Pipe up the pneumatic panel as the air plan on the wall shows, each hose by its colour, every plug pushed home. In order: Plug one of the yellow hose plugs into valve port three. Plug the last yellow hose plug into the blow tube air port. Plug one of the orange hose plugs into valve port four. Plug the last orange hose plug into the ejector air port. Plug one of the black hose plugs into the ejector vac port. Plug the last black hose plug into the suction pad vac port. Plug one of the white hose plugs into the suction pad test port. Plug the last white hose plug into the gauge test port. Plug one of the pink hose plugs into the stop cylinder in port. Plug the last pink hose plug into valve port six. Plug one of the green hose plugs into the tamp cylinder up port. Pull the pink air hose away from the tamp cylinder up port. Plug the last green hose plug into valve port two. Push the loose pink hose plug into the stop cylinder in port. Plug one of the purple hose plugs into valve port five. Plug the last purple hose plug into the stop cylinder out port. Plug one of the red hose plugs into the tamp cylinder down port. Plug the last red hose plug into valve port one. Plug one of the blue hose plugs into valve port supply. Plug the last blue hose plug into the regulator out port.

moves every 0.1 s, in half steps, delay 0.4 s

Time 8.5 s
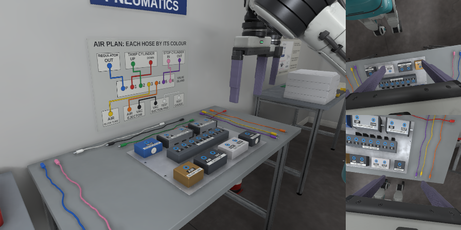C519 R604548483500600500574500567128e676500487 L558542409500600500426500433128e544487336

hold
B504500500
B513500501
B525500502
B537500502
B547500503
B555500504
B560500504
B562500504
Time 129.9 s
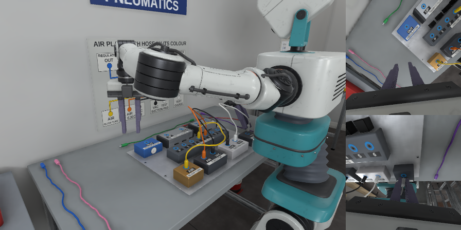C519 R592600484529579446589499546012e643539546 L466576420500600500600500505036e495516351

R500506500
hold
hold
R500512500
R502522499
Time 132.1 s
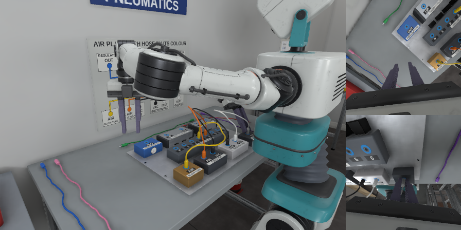C519 R591603484529579446589499546023e642541546 L466576421500600500600500505036e495516351

R500500500
hold
R498496501
R494480515 L497500500504498499500
R487462530500504500500 L493502500510494500500
R490458543504516502500 L484504502514490502500
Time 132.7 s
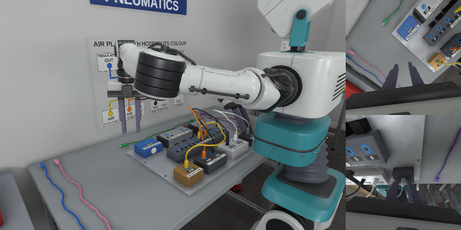C519 R592603484528579446589499546026e643541546 L466576421500600500600500505036e495516351

R497464552508526504500 L471508504517490502500
R504474552510532503500e561474502 L444516509524488502500
R508482547510534503509e562474499 L420522513529484506500
R512488546511532502500 L404528512532484506500
R515490546511532502500 L396528515533484508500e499512498
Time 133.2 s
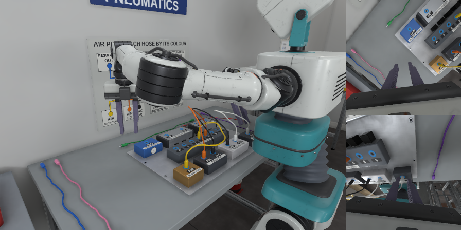C519 R590594493521581446594500535026e649536547 L462577421499599510599500512036e496519347

R516490551511532502500 L393526520533482510500
R520492553512534499500 L394528522533482510500
R522492553513534498500 L395528523531482512500
R525490556513532498500 L398526524531482514500
R529490558513532498500 L404524525532482516500
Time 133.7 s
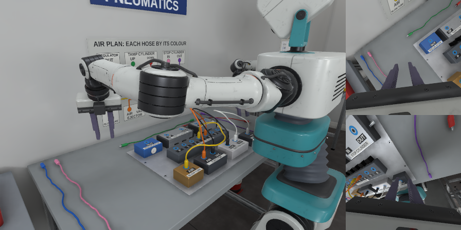C519 R593590507502587451600500504035e667530545 L436584425490592538596499527036e496522347

R532490559513532498500 L409522525532480516500
R530488560512532496500 L415522524529478516500
R531488562514532495500 L421522522528478517500
R533488560512532493500 L429524518526476518500
R533488560511532494500 L436526515525474516500
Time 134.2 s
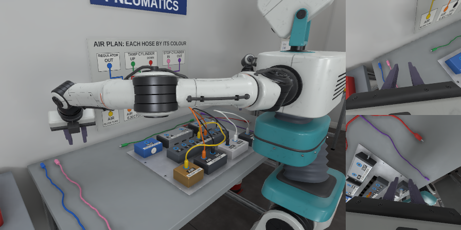C519 R600588523490592463596499472035e682529540 L409591432472575560591499542036e492527354

R531486562511532494500 L447532512522476516500
R531484562511532492500 L458540507519476516500
R532484559510532490500 L475540504513484510500
R530484557508534491500 L488536501504492505500
R529484556508534491500 L497522502501496502500
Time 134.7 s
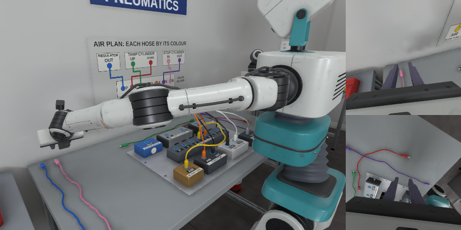C519 R609584540485596478582500443035e691529535 L391598436449554566579500561036e489537361

R528484554508532491500 L501510502
R527484550508532491500
R526486545507534490500
R522488539506534491500
R517490532506532491500
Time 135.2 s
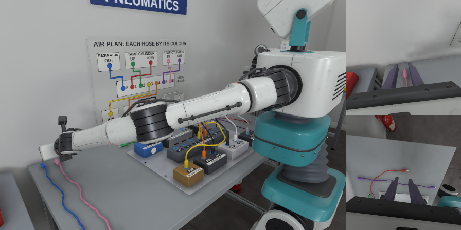C519 R617580554488599489562499422035e693528533 L387605436441548565574500568036e490545363

R511492522504530489500
R505494514504528489500
R502498506504522492500
R502500503502514496500
R502500499500506497500
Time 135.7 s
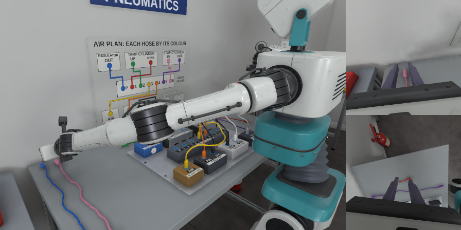C519 R623576566495600498532499405035e691527534 L387606436441548565574500568036e490545363

R500500500
hold
hold
L501518502
L501534502
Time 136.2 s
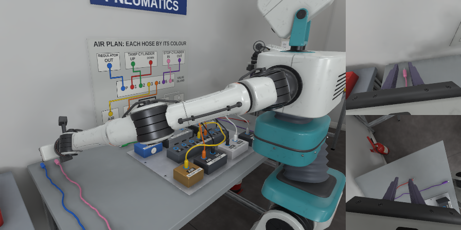C519 R624576567500600500520500402035e690527536 L387606436441548565574500568036e490545363

L500536500
L500528497501498502500
L503520500
L500514500
hold
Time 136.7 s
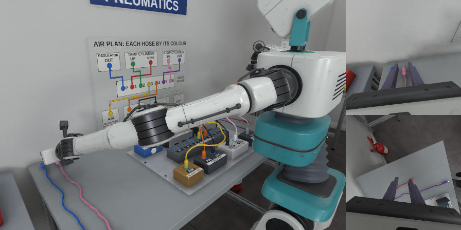C519 R624576567500600500520500402035e690527536 L387611436441548565574500568036e490549365

L500502500
hold
L500500500500500500464
hold
hold
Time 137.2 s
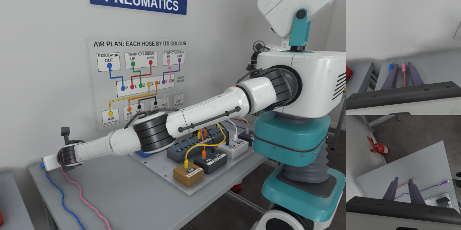C519 R624576567500600500520500402035e690527536 L387614436440547565573500568036e491552366

hold
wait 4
L507474502497506500500
L516450505496512498500
L530450507494522495500
L544458515492530493500
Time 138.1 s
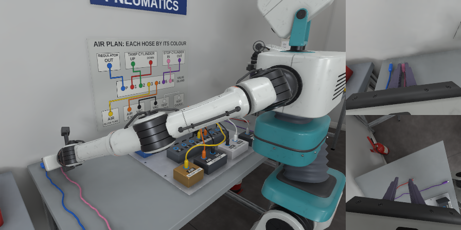C519 R624576567500600500520500402035e690527536 L387614436440547565573500568012e491552366

L550466517490534493500
L550472517490536493500e495466506
L552476519488534494500e493470510
L552476523488534494500e496482511
Re503498500 L555478524485534494500e492486516
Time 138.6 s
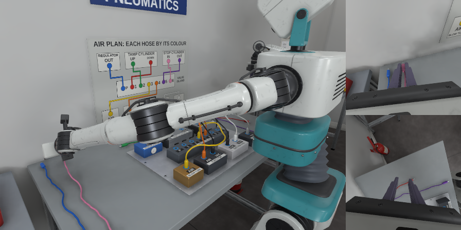C519 R624576567500600500520500402035e690527536 L395603439454553572585501553012e490541361

L555480526484534495500e492482523
L556480528485534496500e492478526
L557482530483534498500
L558482531483532498500
L560482533483532500500
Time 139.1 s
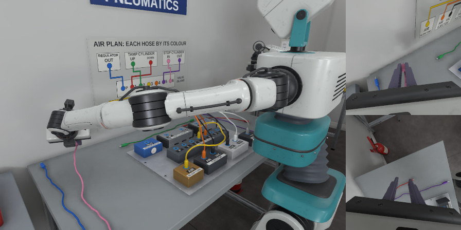C519 R624576567500600500520500402035e690526535 L410597445482564575597501523012e488535365

L558482534483532500500
L559484536483532500500
L559486536482532503500
L562486536481532504500
L563486538481530504500
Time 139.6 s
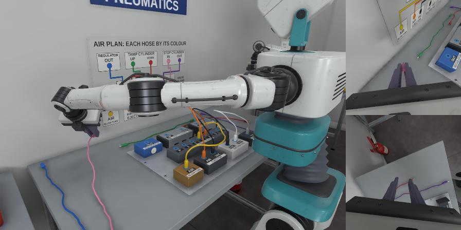C519 R624576567500600500520500402035e690527535 L426592453505576565600501491012e486529372

L562486539482530506500
L562488539483532508500e503472540
L562488539484532509500
L564488539484532509500
L564490539484530509500
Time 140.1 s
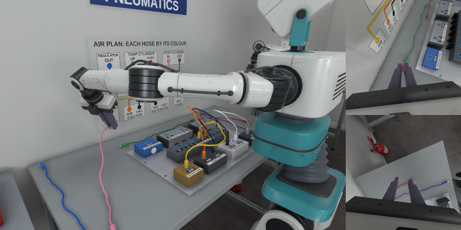C519 R624576567500600500520500402035e690527535 L443588463519586547593500462012e485523382

L562492539484530512500
L558492537486530511500
L537496522492518506500
hold
hold
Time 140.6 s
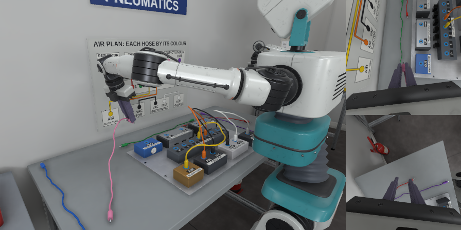C519 R624576567500600500520500402035e690527536 L460585474522594526577500436013e487517395

hold
hold
L529496518495514506500
L555494534490526513500
L566492541488532514500e520472553
